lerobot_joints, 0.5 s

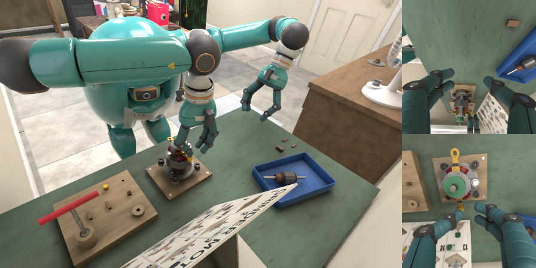R joints 141 49 -85 88 112 -92 -25, 521 -34 135, 1 0 -100, -8 100 0, 17, tips 0 -18 145, 12 17 147, -12 16 146. L joints 111 96 -59 114 -58 79 54, 467 222 132, 5 -42 -91, 99 12 0, 49, tips 0 34 146, 12 -33 147, -12 -33 147. Torso joints 315. Base. Camera 854 -263 526, -62 45 -65, 54 84 7
{"right_j1.pos": 140.6, "right_j2.pos": 48.8, "right_j3.pos": -84.5, "right_j4.pos": 88.2, "right_j5.pos": 112.0, "right_j6.pos": -91.9, "right_j7.pos": -24.8, "right_grip.pos": 14, "right_thumb_x.pos": 0.0, "right_thumb_y.pos": -17.8, "right_thumb_z.pos": 145.3, "right_index_x.pos": 11.5, "right_index_y.pos": 16.8, "right_index_z.pos": 146.7, "right_middle_x.pos": -11.5, "right_middle_y.pos": 16.4, "right_middle_z.pos": 146.2, "left_j1.pos": 110.8, "left_j2.pos": 95.8, "left_j3.pos": -59.2, "left_j4.pos": 114.2, "left_j5.pos": -58.2, "left_j6.pos": 78.7, "left_j7.pos": 54.2, "left_grip.pos": 39, "left_thumb_x.pos": 0.0, "left_thumb_y.pos": 33.7, "left_thumb_z.pos": 145.6, "left_index_x.pos": 11.5, "left_index_y.pos": -32.5, "left_index_z.pos": 146.6, "left_middle_x.pos": -11.5, "left_middle_y.pos": -32.7, "left_middle_z.pos": 146.6, "t1.pos": 315.4, "forward.pos": 0.0, "left.pos": 0.0, "turn_left.pos": 0.0}

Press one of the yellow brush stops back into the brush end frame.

{"right_j1.pos": 140.1, "right_j2.pos": 48.7, "right_j3.pos": -85.2, "right_j4.pos": 88.6, "right_j5.pos": 111.7, "right_j6.pos": -90.9, "right_j7.pos": -24.7, "right_grip.pos": 14, "right_thumb_x.pos": 0.0, "right_thumb_y.pos": -18.2, "right_thumb_z.pos": 145.6, "right_index_x.pos": 11.5, "right_index_y.pos": 16.7, "right_index_z.pos": 146.7, "right_middle_x.pos": -11.5, "right_middle_y.pos": 16.6, "right_middle_z.pos": 146.2, "left_j1.pos": 110.9, "left_j2.pos": 95.7, "left_j3.pos": -59.2, "left_j4.pos": 113.9, "left_j5.pos": -58.2, "left_j6.pos": 78.9, "left_j7.pos": 54.2, "left_grip.pos": 40, "left_thumb_x.pos": 0.0, "left_thumb_y.pos": 33.7, "left_thumb_z.pos": 145.6, "left_index_x.pos": 11.5, "left_index_y.pos": -33.4, "left_index_z.pos": 146.7, "left_middle_x.pos": -11.5, "left_middle_y.pos": -32.9, "left_middle_z.pos": 146.6, "t1.pos": 314.1, "forward.pos": 0.1, "left.pos": 0.0, "turn_left.pos": 0.0}
